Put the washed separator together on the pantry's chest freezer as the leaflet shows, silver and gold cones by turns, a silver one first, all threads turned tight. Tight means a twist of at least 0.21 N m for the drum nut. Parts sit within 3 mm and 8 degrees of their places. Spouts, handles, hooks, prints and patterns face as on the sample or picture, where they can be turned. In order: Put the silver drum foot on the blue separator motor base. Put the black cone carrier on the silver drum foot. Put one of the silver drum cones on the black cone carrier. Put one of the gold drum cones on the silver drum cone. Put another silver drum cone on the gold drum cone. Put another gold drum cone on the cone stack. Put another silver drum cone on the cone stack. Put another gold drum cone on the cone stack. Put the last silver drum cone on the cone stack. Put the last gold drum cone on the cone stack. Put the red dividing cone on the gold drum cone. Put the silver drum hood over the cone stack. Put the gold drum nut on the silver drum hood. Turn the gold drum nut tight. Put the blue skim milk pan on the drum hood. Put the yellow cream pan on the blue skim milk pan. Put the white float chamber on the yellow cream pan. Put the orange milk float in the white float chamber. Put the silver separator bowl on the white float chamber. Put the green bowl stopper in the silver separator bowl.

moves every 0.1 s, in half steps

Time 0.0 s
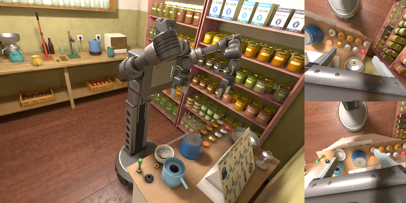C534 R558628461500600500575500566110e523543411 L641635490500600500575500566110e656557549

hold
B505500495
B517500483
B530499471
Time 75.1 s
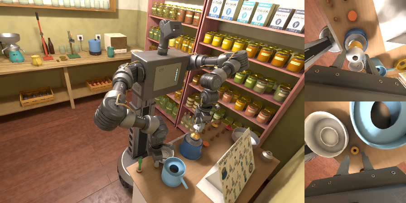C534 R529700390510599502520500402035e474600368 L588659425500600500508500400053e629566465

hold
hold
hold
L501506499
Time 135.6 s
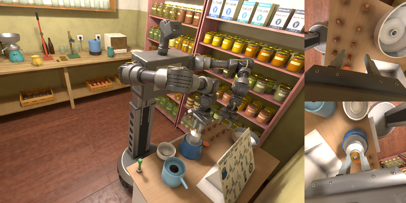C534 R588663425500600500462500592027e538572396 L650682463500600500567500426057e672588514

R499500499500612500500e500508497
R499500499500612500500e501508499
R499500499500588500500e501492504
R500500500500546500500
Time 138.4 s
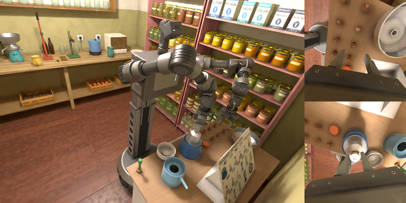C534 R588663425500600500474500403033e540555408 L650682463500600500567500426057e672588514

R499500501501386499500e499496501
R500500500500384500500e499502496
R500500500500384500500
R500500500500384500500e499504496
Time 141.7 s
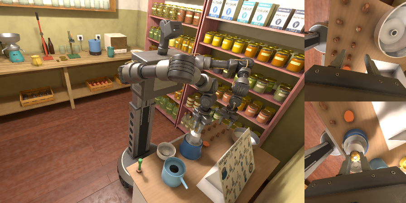C534 R588663425499600500532500405027e539563401 L650682463500600500567500426057e672588514

R500502500500616500500e497520484
R500502500500614500500
R500502500499614499500
R500502500499614499500
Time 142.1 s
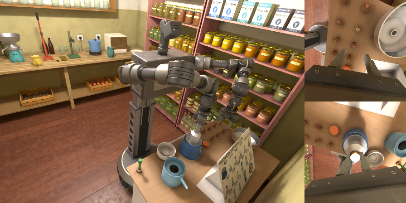C534 R588664425500600500453500412027e539568398 L650682463500600500567500426057e672588514

R500502500500616500500
R500502500500616500500e499520490
R500500500500616500500
R500500500500614500500e499506496
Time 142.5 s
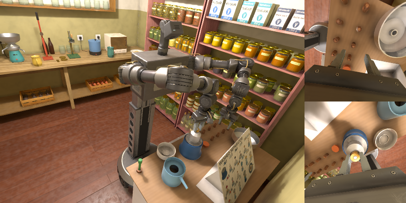C534 R588664425500600500403500475027e539572396 L650682463500600500567500426057e672588514

R500500500500614500500e500498500
R500500500500614500500
R500500500500614500500e499496501
R499500499500614500500
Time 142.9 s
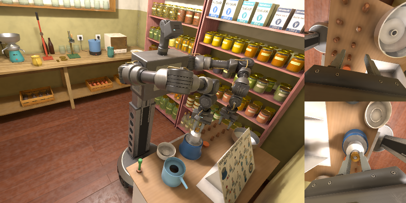C534 R588664425500600500415500553027e539572396 L650682463500600500567500426057e672588514

R500500500500616500500e500500500
R500500500500608500500e500494503
R500500500500570500500
R499500499500530500500
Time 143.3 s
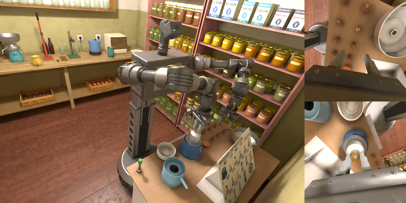C534 R588664425500600500469500595027e539572396 L650682463500600500567500426057e672588514

R500500500
hold
hold
R500500500500516500500
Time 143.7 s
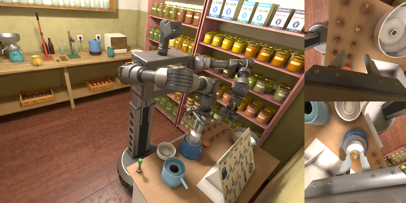C534 R588664425500600500472500596027e538572396 L650682463500600500567500426057e672588514

R500500500500536500500
R500500500500560500500e500506497
R499500499500578500500
R499500499500588500500e500506497
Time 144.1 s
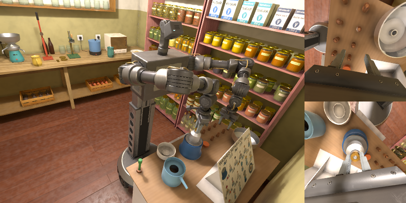C534 R588664425500600500509500600027e538573396 L650682463500600500567500426057e672588514

R500500500500584500500e500494503
R500500500500556500500
hold
hold
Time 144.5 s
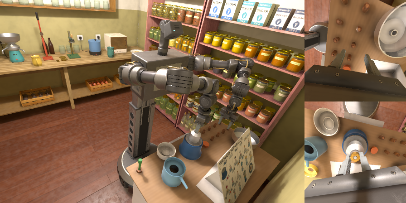C534 R588664425500600500547500588027e538573396 L650682463500600500567500426057e672588514

R500500500500500500500
hold
R500500500500496500508
R499500499500488500500
R499500499500482500500
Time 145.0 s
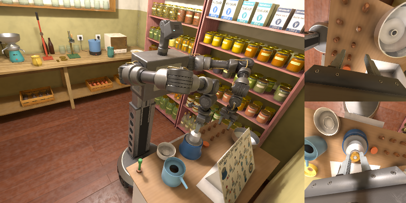C534 R588664425500600500545500589026e538573396 L650682463500600500567500426057e672588514

R500500500500480500500
R500500500500478500500
R500500500500478500500
R499500499500472500500
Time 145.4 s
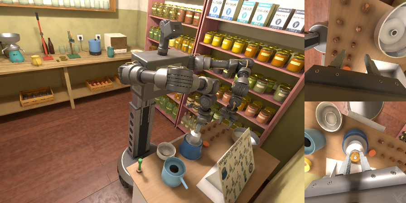C534 R588664425500600500531500595027e538572396 L650682463500600500567500426057e672588514

R500500500500464500500e500486506
R500500500500468500500
hold
R499500501500496500500
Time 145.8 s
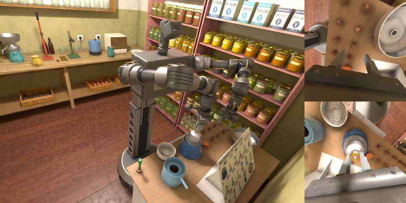C534 R588664425500600500512500599027e538570397 L650682463500600500567500426057e672588514

R500500500500498500500
hold
hold
R500500500500500500510
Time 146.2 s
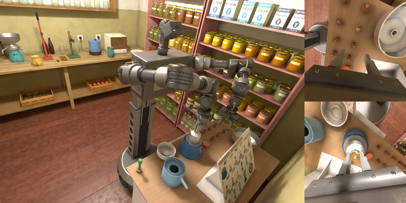C534 R588664425500600500511500599027e539570397 L650682463500600500567500426057e672588514

R500500500500500500509
hold
hold
R499496501
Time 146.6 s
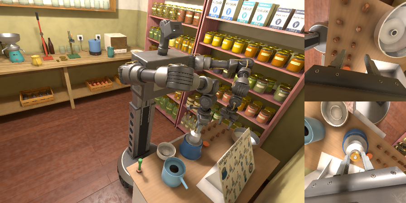C534 R588664425500600500511500599036e539570397 L650682463500600500567500426057e672588514

R499480501
R496462496500498500480
R489454473500480500500
R477460448500460500500
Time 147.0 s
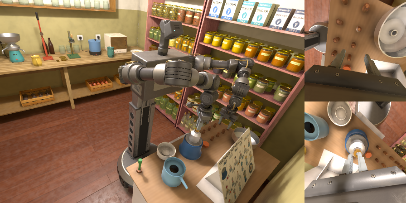C534 R587656422500600500502500600016e536566396 L650682463500600500567500426057e672588514

R467480425500438500500
R460504412500424500500
R462522410500416500500e452496468
R464532416500414500500e460500474
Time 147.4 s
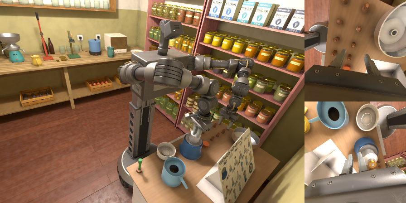C534 R579658404500600500450500587016e525563390 L650682463500600500567500426057e672588514

R468538423500412500500e467506476
R468542426500412500500e471512477
R467550428499412499500
R468556426499414499500e475540469
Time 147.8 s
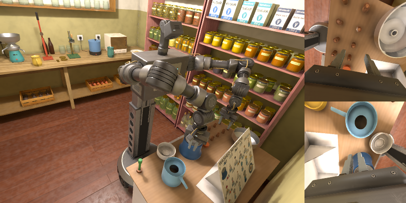C534 R572667389500600500409500541016e519565385 L650682463500600500567500426057e672588514

R471562432499422499500e475558463
R473562441500436500500e479560468
R479550457500456500500e487544480
R489534473497474500500e491532487
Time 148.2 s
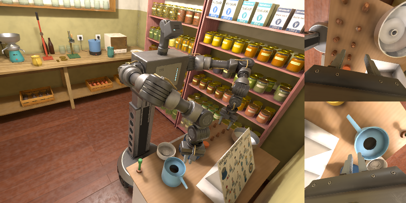C534 R567679378500600501400500502016e514576379 L650682463500600500567500426057e672588514

R495518488497486500500e496520493
hold
R500500500500500500500
hold
hold
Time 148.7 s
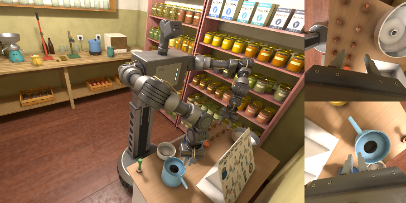C534 R567680377500600500400500498016e514579378 L650682463500600500567500426057e672588514

R499520501
R499538501
R497546500
R500536497500500500494
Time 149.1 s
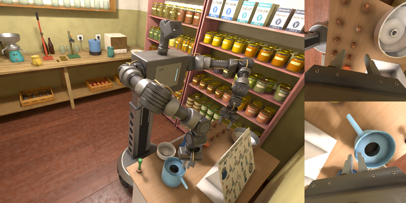C534 R567688377500600500400500498016e515583377 L650682463500600500567500426057e672588513

R500520500
R500506503500500500494
R500500503500500500497
hold
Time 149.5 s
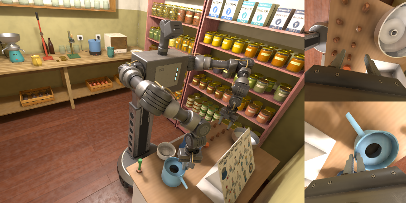C534 R567689377499600500400499498006e515585377 L650682463500600500567500426057e672588513

hold
R500500500500500500497
hold
R500496500
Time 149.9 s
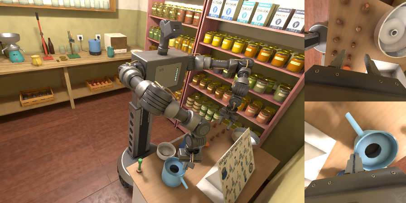C534 R567689377500600500400500498004e515585377 L650682463500600500567500426057e672588513

R500484500500500500504
R500464500500502500500
R500432503500516500500
R501402504500532500500
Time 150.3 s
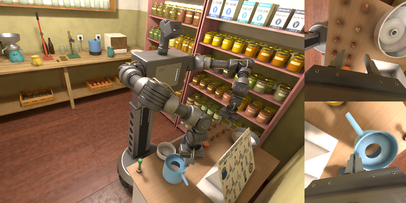C534 R567679377500600500400500506004e514581377 L650682463500600500567500426057e672588514

R507384510500548500500e482430513
R510382517500558500500e492430521
R519384526499566501500e500436524
R525390534500572503500e509442527
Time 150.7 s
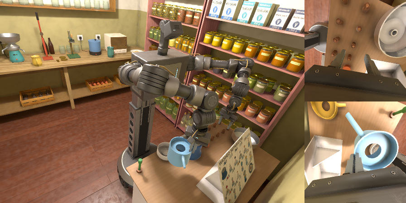C534 R570655381500600500412500547004e511567381 L650682463500600500567500426057e672588514

R533398546501574501500e521438538
R538406557500576500500e529434550
R549420572500574500500e540436559
R557438583500568500500e551450559
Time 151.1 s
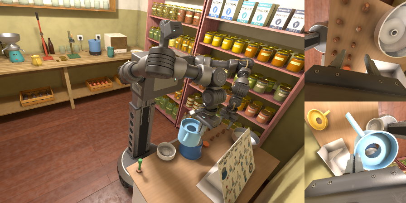C534 R579637394500600500448500585004e516554390 L650682463500600500567500426057e672588514

R561462588501560501500e558464561
R558482585501550501500e558484552
R546496566500534500500e548498538
R532504547500522500500e534506523
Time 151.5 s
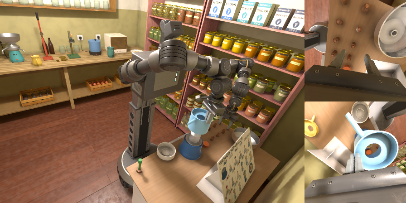C534 R590634410500600499477501597004e528550401 L650682463500600500567500426057e672588514

R515506522e517506509
Re504504502
R497498500
hold
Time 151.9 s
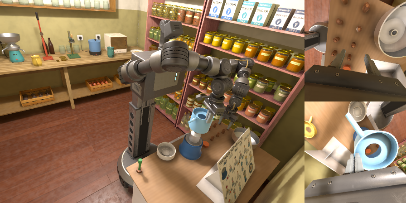C534 R591635411500600500480500598004e530551402 L650682463500600500567500426057e672588514

hold
hold
R499504501
R499512501501502499500
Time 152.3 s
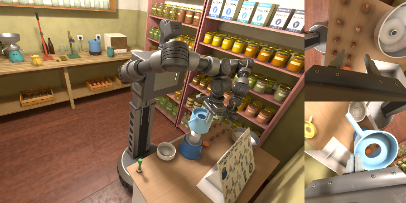C534 R591635411500600500480500598004e530551402 L650682463500600500567500426057e672588514

R499528501
R499542501
R499560501501500501500
R501570501
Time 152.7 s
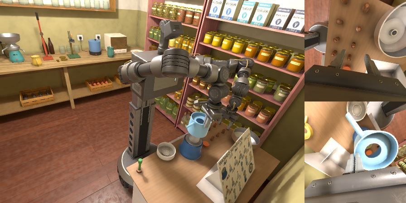C534 R590645412500600500481500598004e532556399 L650682463500600500567500426057e672588514

R501578501e516544485
R499576501
R497562500
R499544501
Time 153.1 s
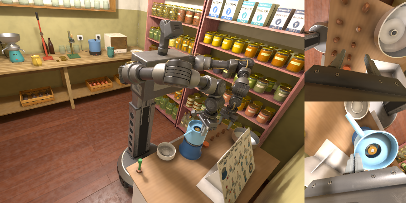C534 R591660412500600500481500598004e535565396 L650682463500600500567500426057e672588514

R500530500
R499522501
R499510501
hold
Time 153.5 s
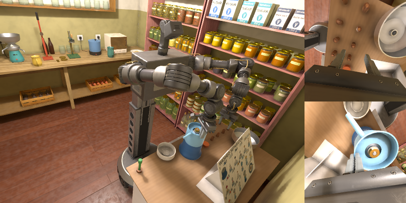C534 R591664412500600500481499598004e536569395 L650682463500600500567500426057e672588514

R500500500
hold
hold
R500500500500500500512
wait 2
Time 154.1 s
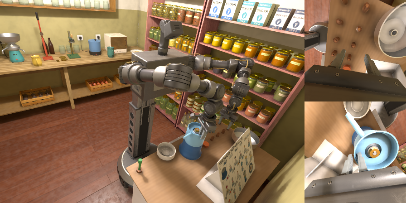C534 R591664412500600500480500598016e536569395 L650682463500600500567500426057e672588514

hold
R499488501
R499466501
R495452486
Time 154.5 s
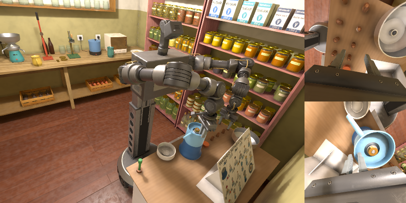C534 R590659412500600500480500598016e535567396 L650682463500600500567500426057e672588514

R488450463500498500500
R479466432
R471490405500496500500e459488475
R466514391500496500500
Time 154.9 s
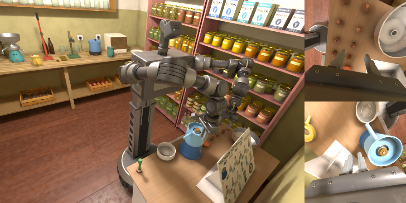C534 R586654396500600501478499598016e528563392 L650682463500600500567500426057e672588514

R466526388500496500500
R467534392500496500500
R468538397500494500500
R468544397497494500500
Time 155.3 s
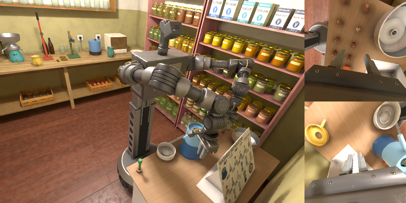C534 R579662374500600501475499597016e522568386 L650682463500600500567500426057e672588514

R468550397497494500500
R469554401499494499500e491562473
R471558402e493572474
R471566405500496500500e502580482
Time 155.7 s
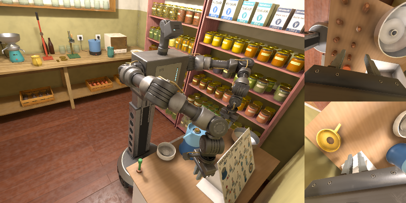C534 R573673353500600501471499596016e520580381 L650682463500600500567500426057e672588514

R473570411499494501500e513582491
R475578422e527590500
R481582434497496500500e533598510
R487578453
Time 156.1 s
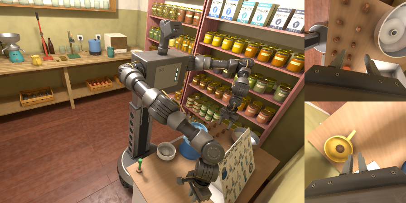C534 R567689338500600501468499595016e525598381 L650682463500600500567500426057e672588514

R494564476
R499540490
hold
R503502500
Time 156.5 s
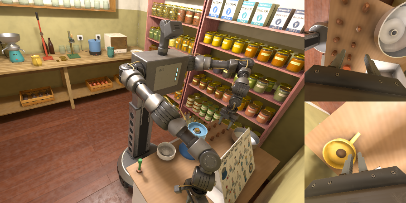C534 R567696336500600500468500595016e529608383 L650682463500600500567500426057e672588514

hold
hold
R500520500
R499540501
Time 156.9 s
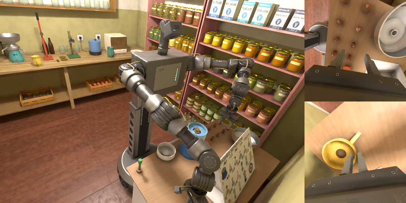C534 R567699336500600500468500595016e529609384 L650682463500600500567500426057e672588514

R500546503
R500536500500500500494
R500520500
R500508500500498500494
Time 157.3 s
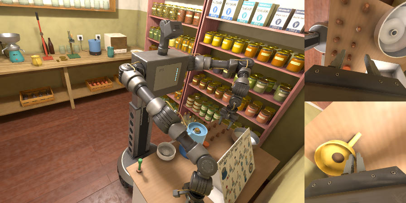C534 R567705336500600500468500595009e532616386 L650682463500600500567500426057e672588514

R500500500500500500497
hold
R500498500500500500497
hold
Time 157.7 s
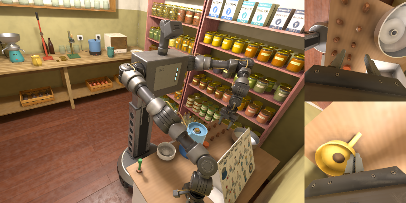C534 R567705336500600500468500595004e532616387 L650682463500600500567500426057e672588514

hold
R499498501500500500504
R499484501
R499468501
R497448511500500497500
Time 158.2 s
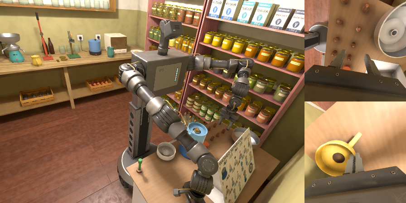C534 R567702336500600500468500595004e531613385 L650682463500600500567500426057e672588514

R493434531
R490422555502496496500
R488416576502490493500
R489414589502478493500
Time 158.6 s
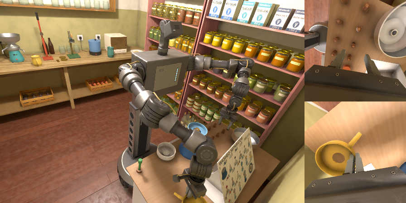C534 R565688346503600500465501594004e513598375 L650682463500600500567500426057e672588514

R487418593502464493500
R488424597500450494500
R488426597499444496500e458434498
R491428597499438499500e477428507
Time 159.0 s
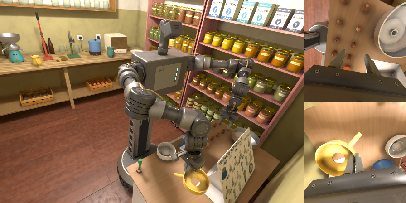C534 R563671365507600500437504578004e500585372 L650682463500600500567500426057e672588514

R492428599499434499500e488418516
R495430599497434500500e502422523
R501432602496434501500e513430526
R508438604497436503500e526442528
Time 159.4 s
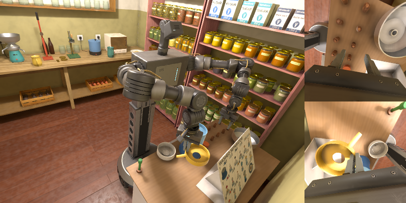C534 R562657385508600501409507541004e499570376 L650682463500600500567500426057e672588514

R515448605498440504500e541448533
R522466610498448507500
R529484612498456507500
R534496609498470507500
